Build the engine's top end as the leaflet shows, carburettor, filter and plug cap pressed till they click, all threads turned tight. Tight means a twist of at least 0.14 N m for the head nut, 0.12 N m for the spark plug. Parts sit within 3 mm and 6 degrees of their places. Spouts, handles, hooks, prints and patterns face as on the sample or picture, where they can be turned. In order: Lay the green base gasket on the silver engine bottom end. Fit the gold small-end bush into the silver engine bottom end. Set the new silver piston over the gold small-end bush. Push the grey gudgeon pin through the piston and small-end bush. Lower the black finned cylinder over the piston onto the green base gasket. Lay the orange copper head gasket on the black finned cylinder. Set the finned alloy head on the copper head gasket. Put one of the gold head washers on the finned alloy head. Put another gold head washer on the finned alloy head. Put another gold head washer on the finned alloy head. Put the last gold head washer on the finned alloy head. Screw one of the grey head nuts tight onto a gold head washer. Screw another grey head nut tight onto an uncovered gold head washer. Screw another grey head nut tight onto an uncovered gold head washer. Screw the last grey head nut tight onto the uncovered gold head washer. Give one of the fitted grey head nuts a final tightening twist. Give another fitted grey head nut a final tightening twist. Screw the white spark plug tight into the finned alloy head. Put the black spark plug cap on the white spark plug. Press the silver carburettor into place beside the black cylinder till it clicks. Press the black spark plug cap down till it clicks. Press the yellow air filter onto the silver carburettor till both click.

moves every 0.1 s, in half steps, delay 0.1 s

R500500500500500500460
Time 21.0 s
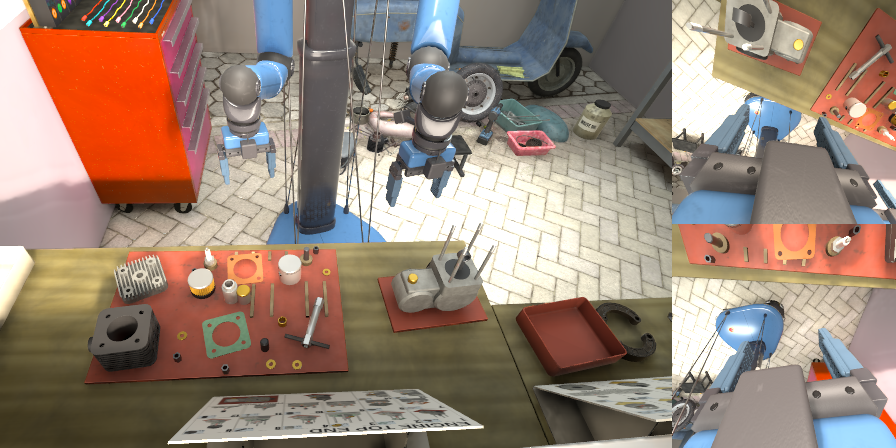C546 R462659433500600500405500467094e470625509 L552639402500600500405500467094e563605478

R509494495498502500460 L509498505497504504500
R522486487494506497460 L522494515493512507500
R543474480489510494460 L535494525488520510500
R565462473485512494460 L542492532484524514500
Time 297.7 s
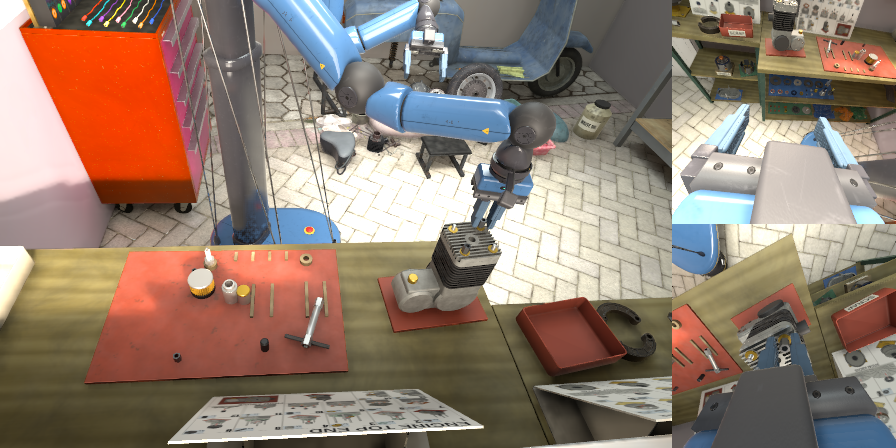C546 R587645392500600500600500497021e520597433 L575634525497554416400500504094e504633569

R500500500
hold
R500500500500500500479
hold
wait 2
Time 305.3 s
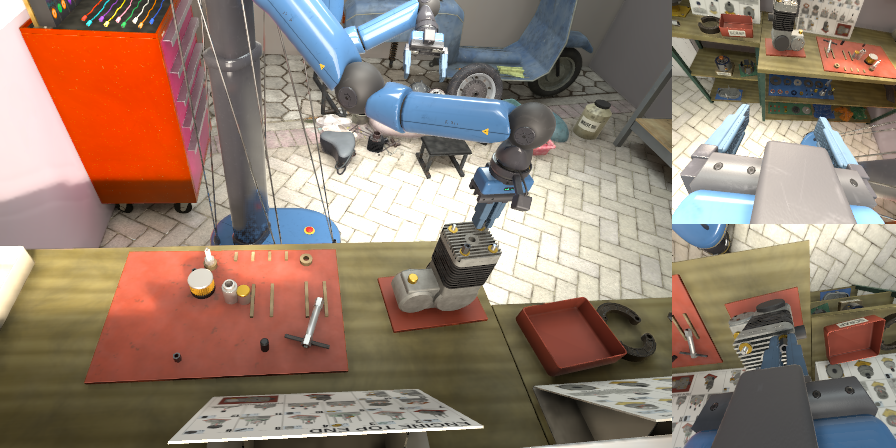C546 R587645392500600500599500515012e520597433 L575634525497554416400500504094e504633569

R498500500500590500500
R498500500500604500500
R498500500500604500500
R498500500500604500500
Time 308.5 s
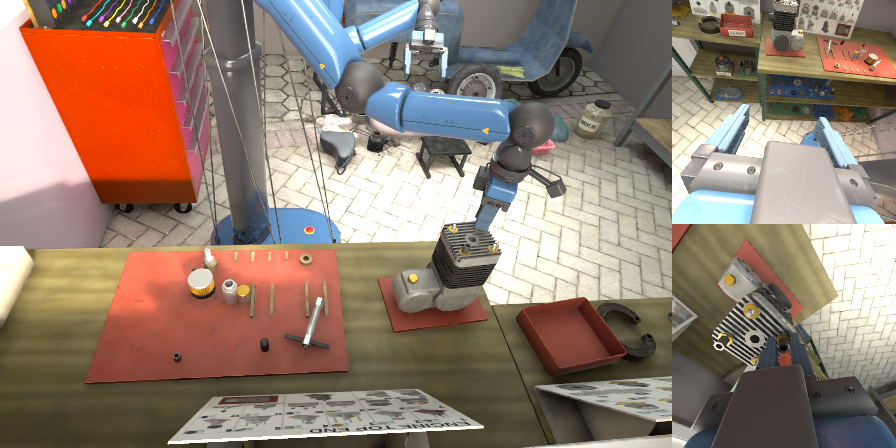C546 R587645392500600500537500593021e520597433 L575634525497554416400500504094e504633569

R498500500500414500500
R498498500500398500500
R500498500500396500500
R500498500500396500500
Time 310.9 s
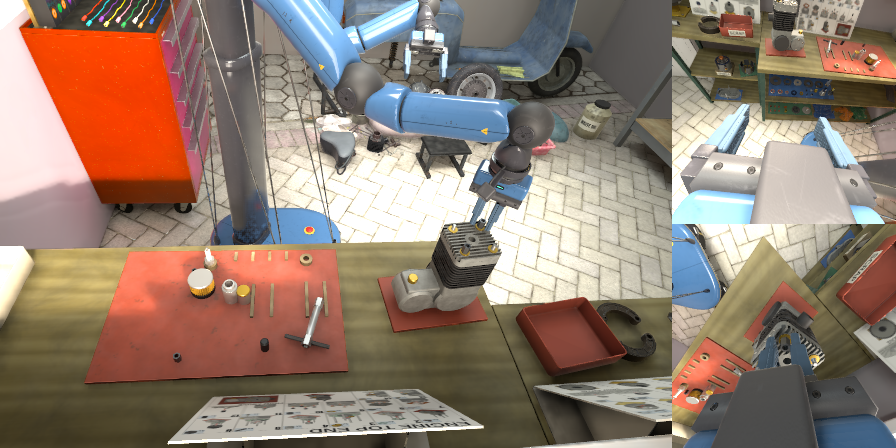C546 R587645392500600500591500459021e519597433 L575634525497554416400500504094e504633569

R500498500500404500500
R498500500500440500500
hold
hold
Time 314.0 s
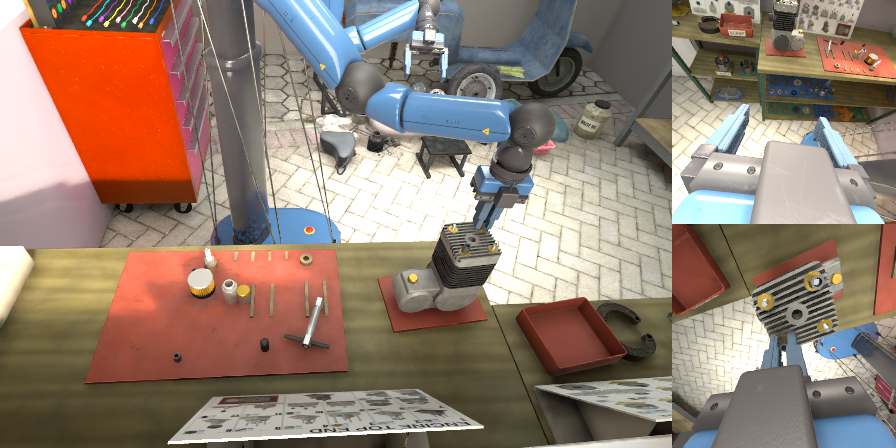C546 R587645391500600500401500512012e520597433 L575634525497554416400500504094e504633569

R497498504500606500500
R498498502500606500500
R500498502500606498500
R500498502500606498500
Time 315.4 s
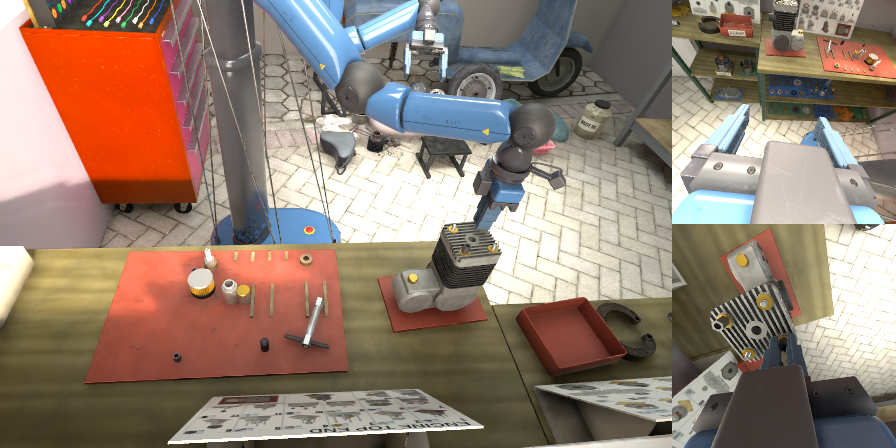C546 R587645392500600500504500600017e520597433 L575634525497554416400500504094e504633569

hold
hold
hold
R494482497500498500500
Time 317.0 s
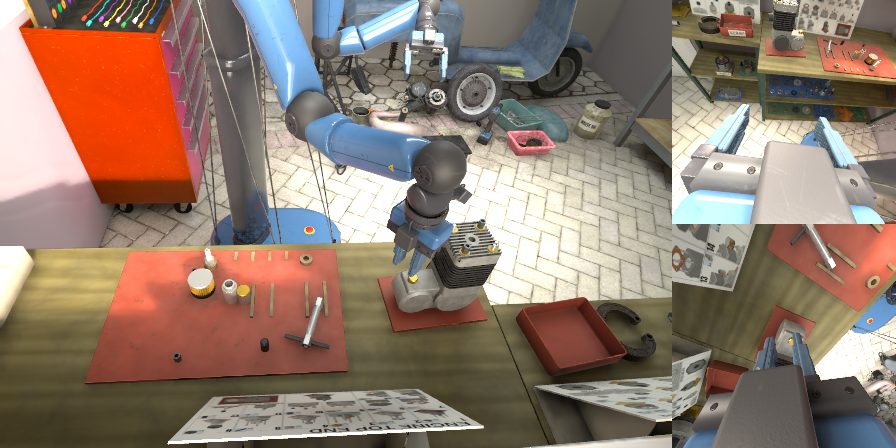C546 R542648362500600500426500567025e496609423 L575634525497554416400500504094e504633569

R407532458500448500500
R406532462500448500500
R404534466498448500500
R404534468498446500500
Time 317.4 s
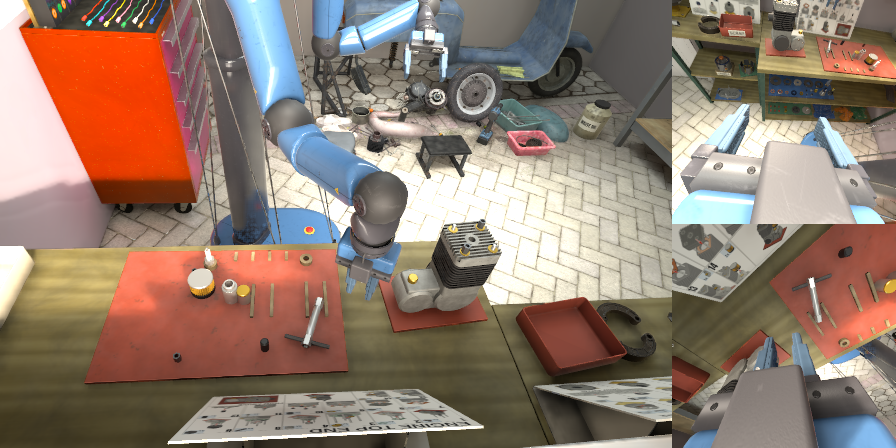C546 R521655353500600500406500533025e486613422 L575634525497554416400500504094e504633569

R403534470500446502500
R403534472500446502500
R401536473500446500500
R401536475500446500500
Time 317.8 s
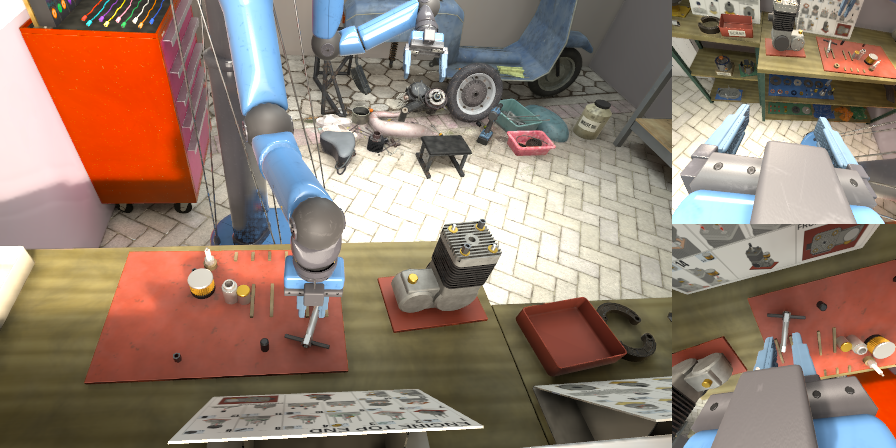C546 R499663346500600500400500492025e476615421 L575634525497554416400500504094e504633569

R402534478498446502500
R400534481498444502500
R399536485500444502500
R401534488500446500500
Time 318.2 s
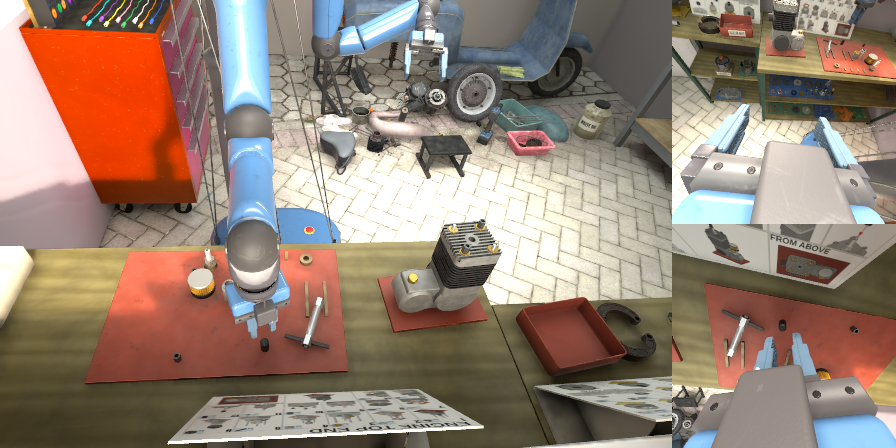C546 R477671341500600500412500452025e467617420 L575634525497554416400500504094e504633569

R400534490500446500500
R400534492500446502500
R404532494498450502500
R416528496498456500500
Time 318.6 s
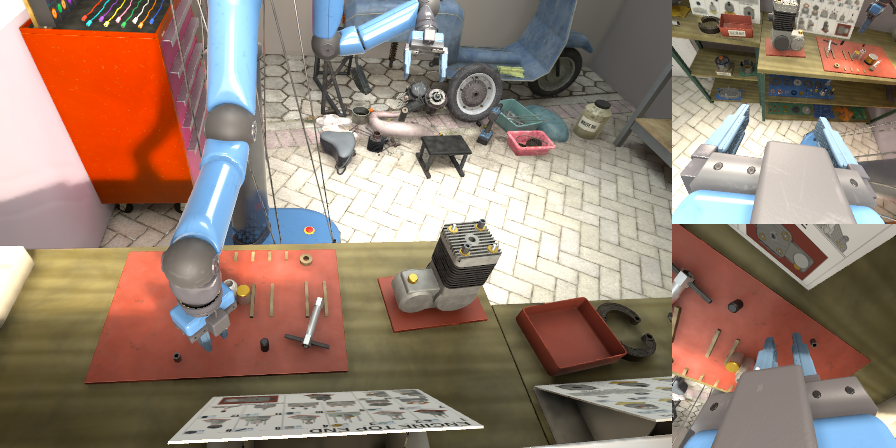C546 R455679339500600500439500421025e458616419 L575634525497554416400500504094e504633569

R428524498500460500500
R439520499500466502500
R455518502500474502500
R476516501
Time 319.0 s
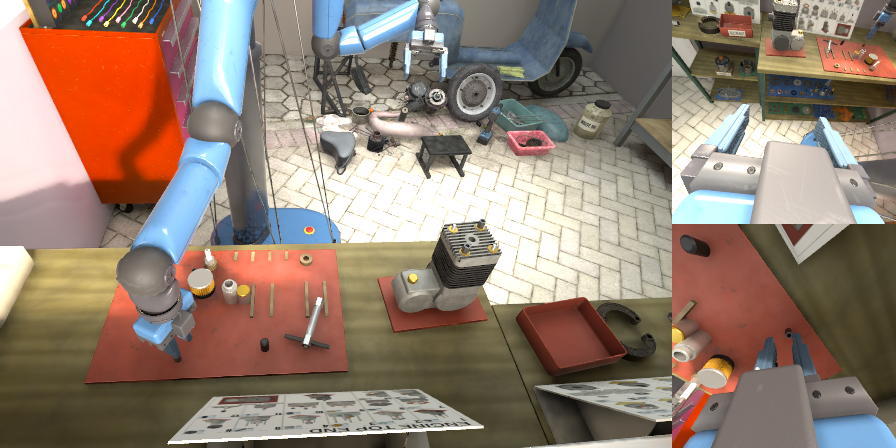C546 R439685339500600500464500407025e451614417 L575633525497554416400500504094e504633569

R490516501500496500500
R498510500
hold
hold
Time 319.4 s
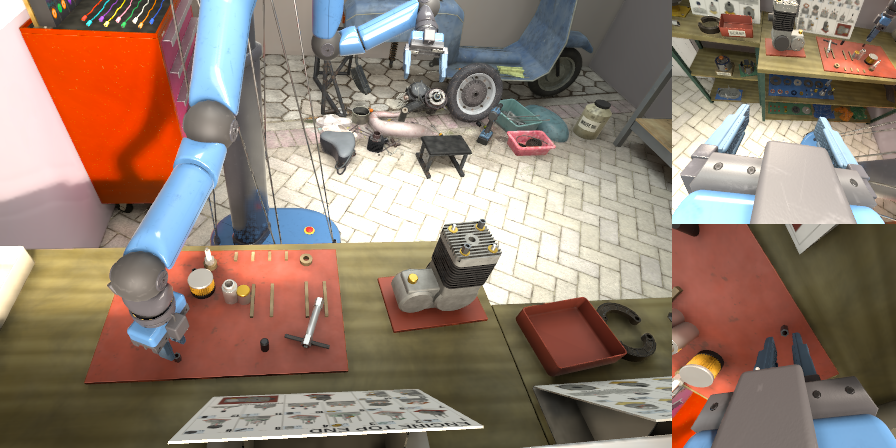C546 R437688338500600500468500405025e449613416 L575634525497554416400500504094e504633569

hold
R500500502
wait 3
R500516500500498500500
R500532498500494500500
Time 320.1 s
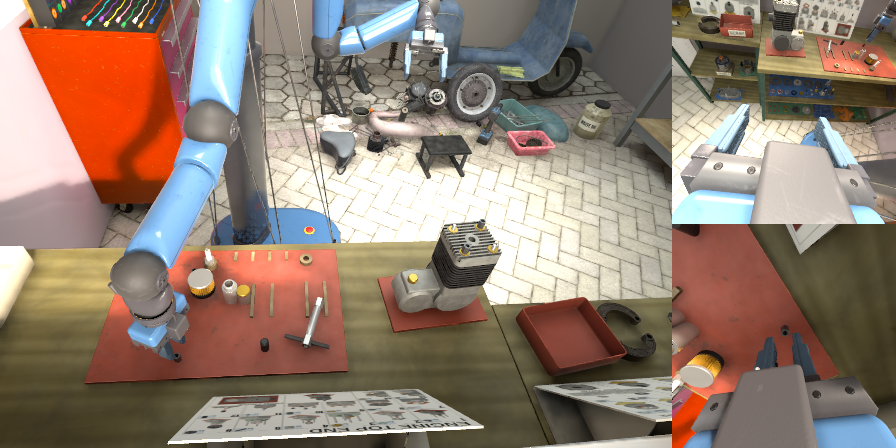C546 R437688339500600500468500405025e449613416 L575634525497554416400500504094e504633569

R498534498
R498530498498498502500
R500526500
R502520502500498500500
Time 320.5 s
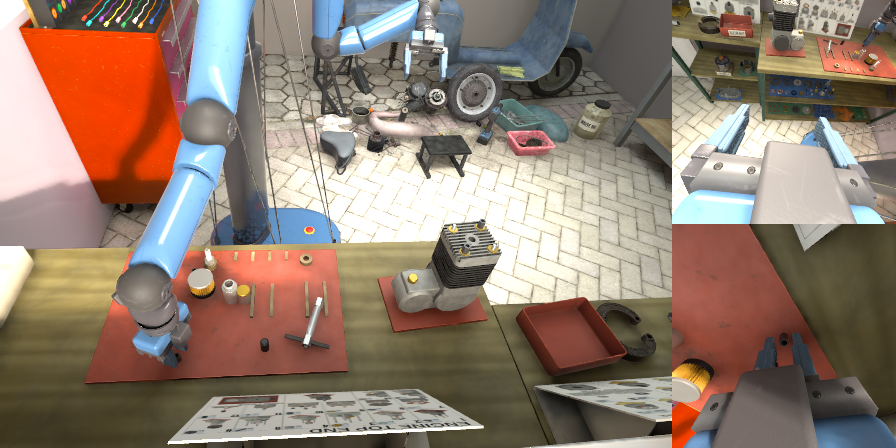C546 R437696338500600500470500404025e449611413 L575634525497554416400500504094e504633569

R500510500
hold
R500500500
hold
R500500500500500500475
hold
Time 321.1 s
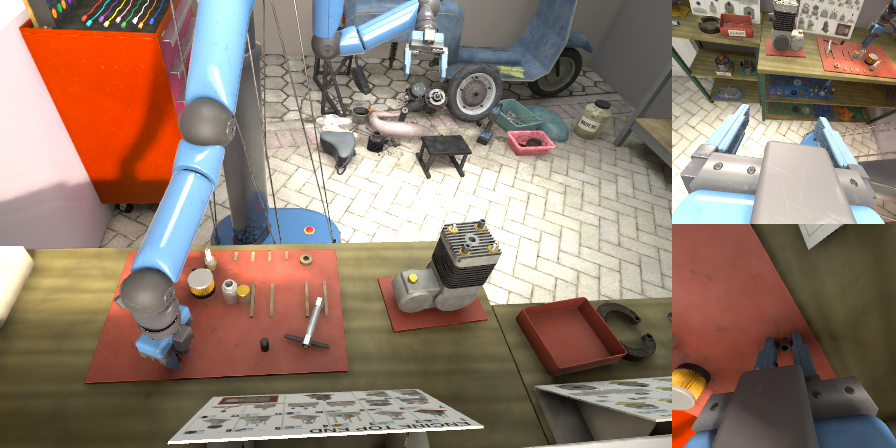C546 R437698338500600500471500404025e449610412 L575634525497554416400500504094e504633569

hold
hold
hold
hold
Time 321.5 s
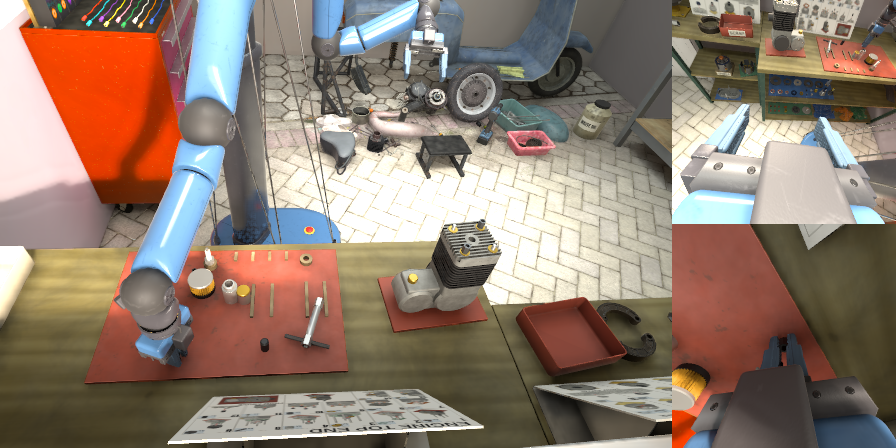C546 R437698338500600500471500404012e449610412 L575634525497554416400500504094e504633569

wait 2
R500480500
R506462501500498500500
R533452499500484500500
R563450497500468500500
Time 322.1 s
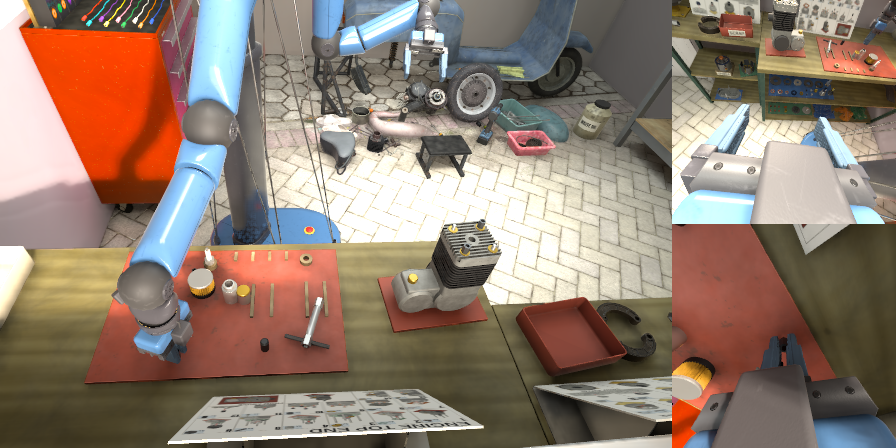C546 R439693338500600500473500404012e449612414 L575633525497554416400500504094e504633569

R585454496500458500500
R598458496502452500500
R601460499502450500500
R601462501500448498500
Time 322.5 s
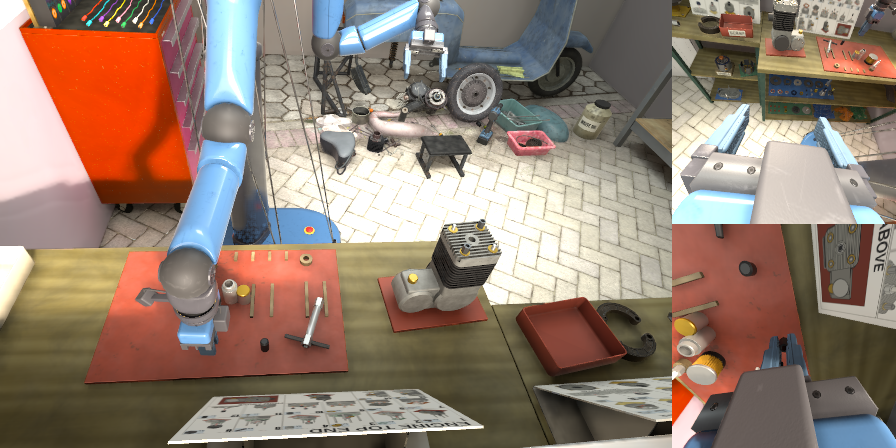C546 R458682337499600500507500400012e457615417 L575634525497554416400500504094e504633569

R600462504500448498500
R600460506500450498500
R600460508500450500500
R600460510500450500500
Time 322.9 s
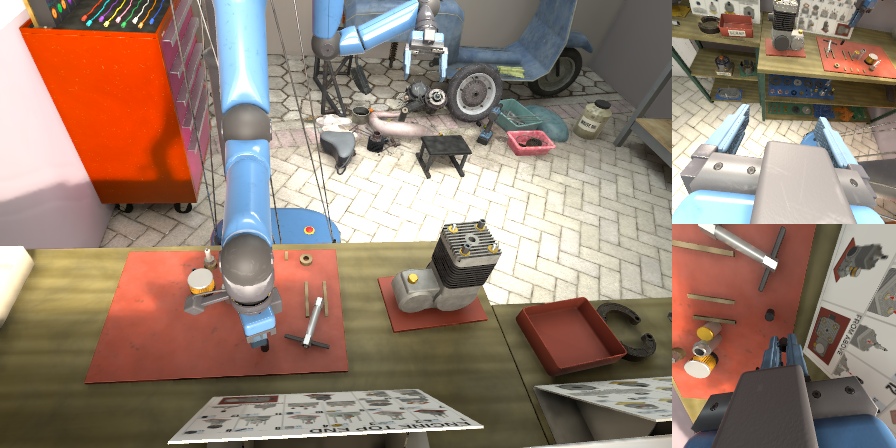C546 R481674339500600500545500411012e466615418 L575634525497554416400500504094e504633569

R601460513500452500500
R601460515500452498500
R598462518500450498500
R598462520500452500500
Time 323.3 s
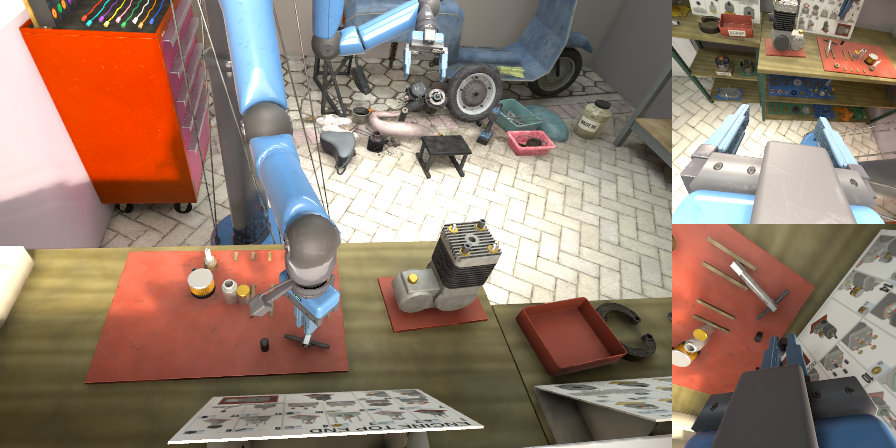C546 R503665342500600500576500434012e476613417 L575634525497554416400500504094e504633569

R598460522500452500500
R598462524500452498500
R597462526500454498500
R597462530500454500500
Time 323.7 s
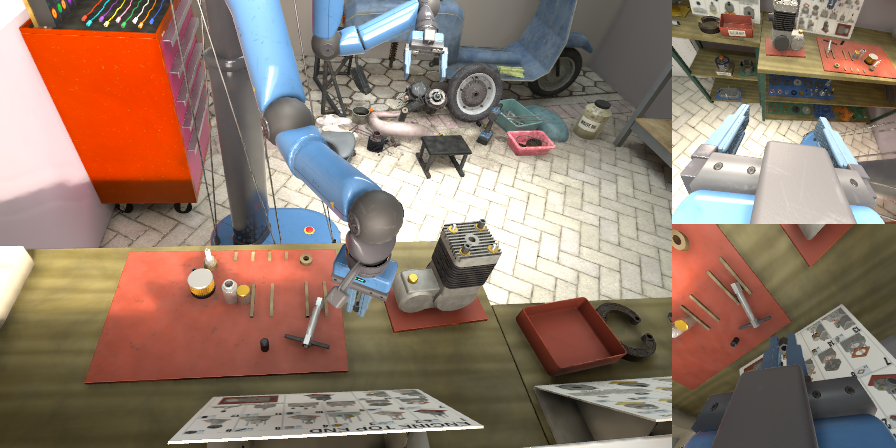C546 R525656347501600500594499467012e486609417 L575634525497554416400500504094e504633569

R596464532500454500500
R596464536500454500500
R596462538500454500500
R593464540500456500500
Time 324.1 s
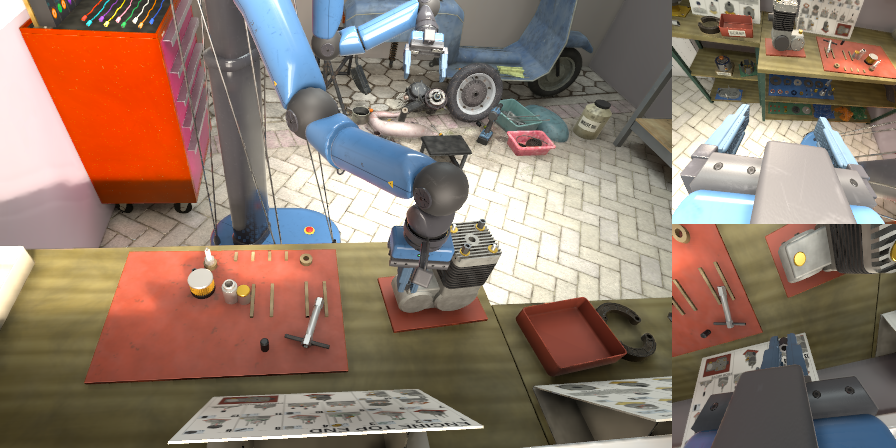C546 R547648355500600500600500502012e497604417 L575634525497554416400500504094e504633569

R593466542500456498500
R591466544500456498500
R588470545500458500500
R586476547500460500500
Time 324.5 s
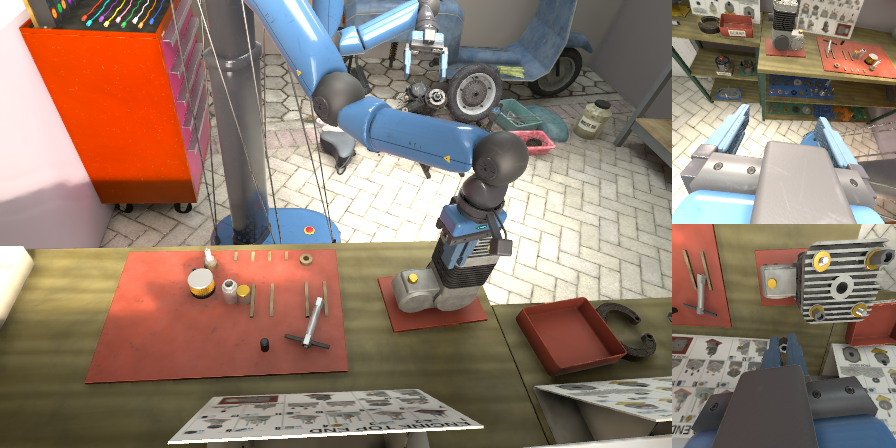C546 R568641364500600500593500536012e509596419 L575634525497554416400500504094e504633569

R578486546500464500500
R567494540500468498500
R554496534500474498500
R541498526500480500500
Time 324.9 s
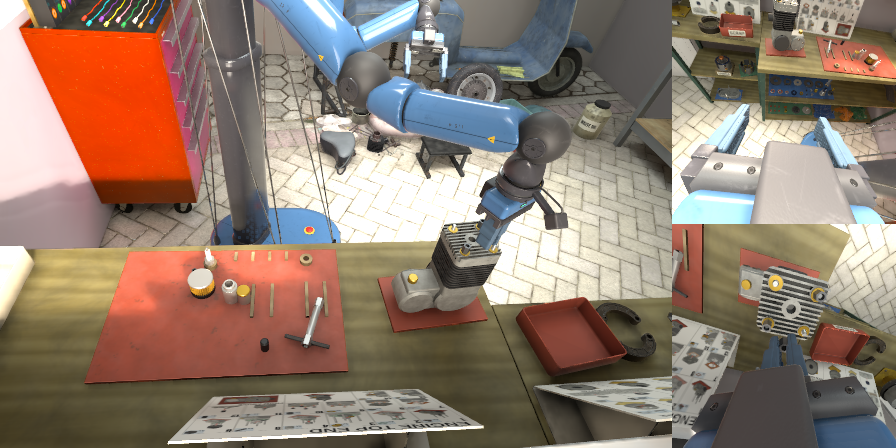C546 R584638374500600500580500560012e520587422 L575634525497554416400500504094e504633569

R524504516500488500500
R511510510
R504508503500498498500
R500502500
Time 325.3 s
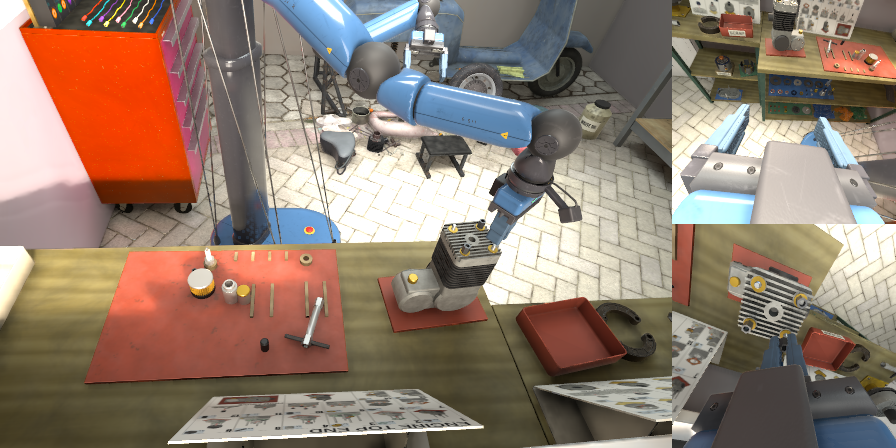C546 R589640377500600500575500566012e524583424 L575634525497554416400500504094e504633569

hold
hold
hold
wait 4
R504506499
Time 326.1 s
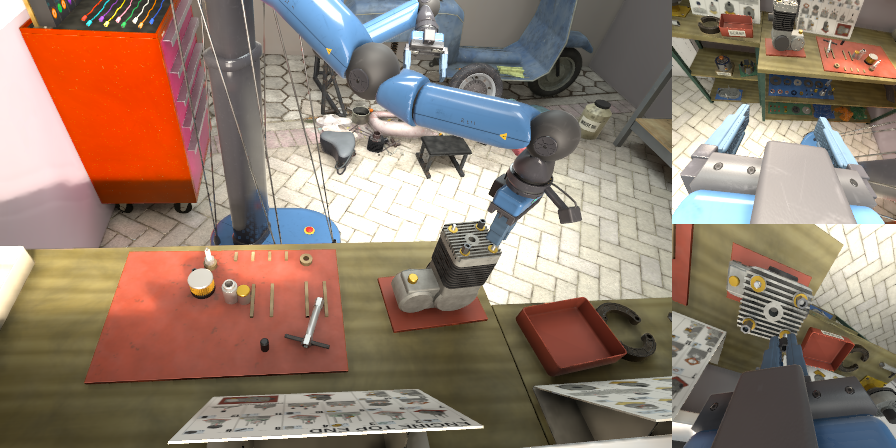C546 R589640377501600500575499566012e524584424 L575634525497554416400500504094e504633569

R507514497500500502500
R505514497
R502510498
R502508498
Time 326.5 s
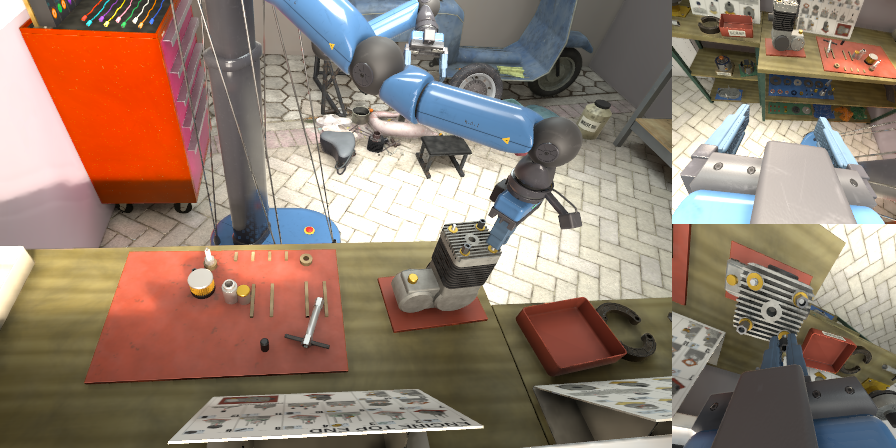C546 R590642377500600500575500566012e525581423 L575634525497554416400500504094e504633569

R500510500
R498510500
R498510502
hold
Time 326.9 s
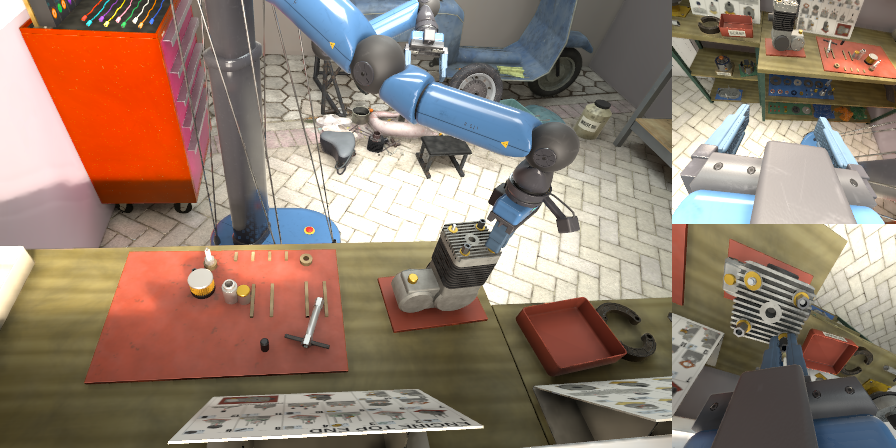C546 R590644377500600500575500566012e525580423 L575634525497554416400500504094e504633569

hold
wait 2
R498504500500508500500
R498504500500546500500
R500504502500588500500
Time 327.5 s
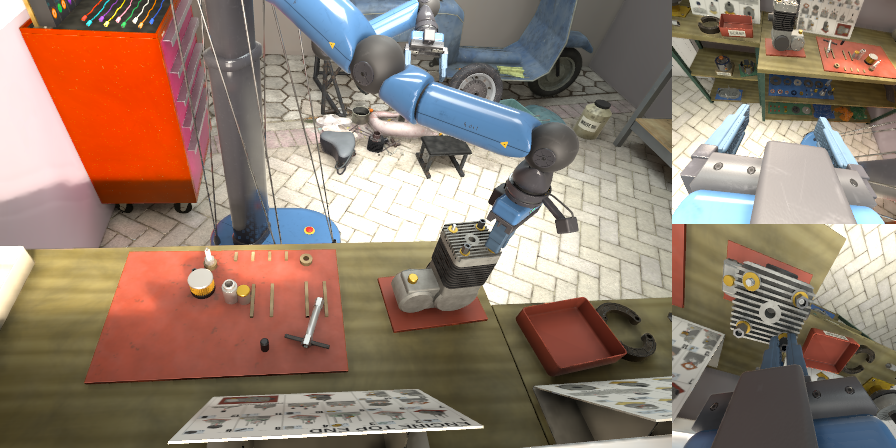C546 R590644377500600500580500560012e525580423 L575634525497554416400500504094e504633569

R500504502500606500500
R500504502502608500500
R500504502502608500500
R500504502500610500500
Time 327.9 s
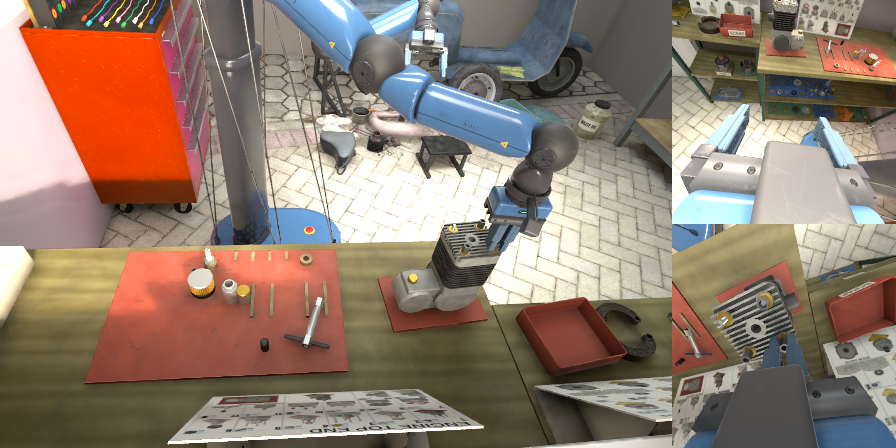C546 R590644377500600500599500486012e525580423 L575633525497554416400500504094e504633569

R500504500500610500500
R500504500500610500500
R500504500500610500500
R502504500500608498500
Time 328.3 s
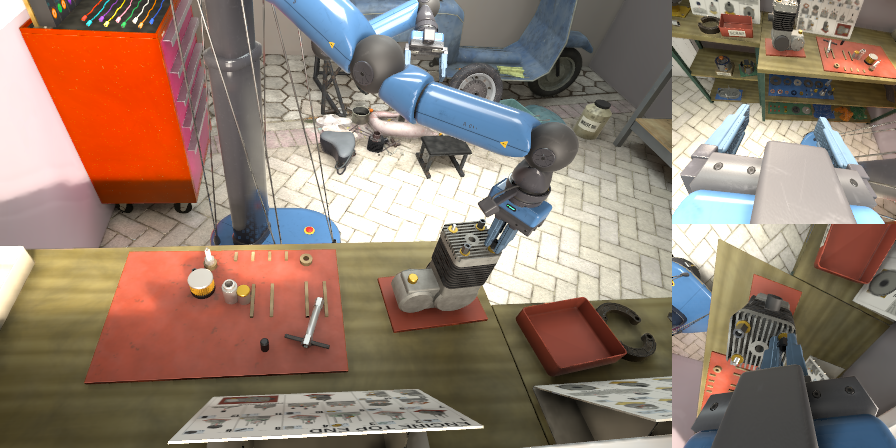C546 R590644377500600500556500417012e525580423 L575633525497554416400500504094e504633569

R502504500500608498500
R502504500500610500500
R502504500500610500500
R502504500500610498500
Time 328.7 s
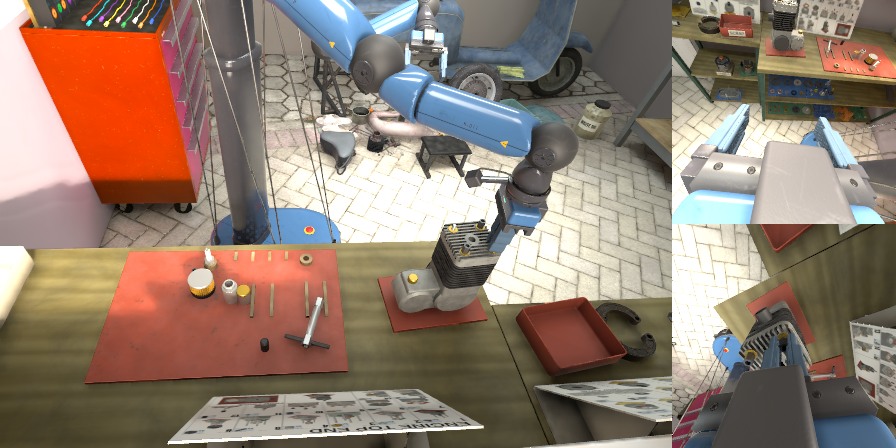C546 R590644377500600500477500403012e525580423 L575633525497554416400500504094e504633569

R500502500500610498500
R500502498500610498500
R500502498500610500500
R500502498500608500500
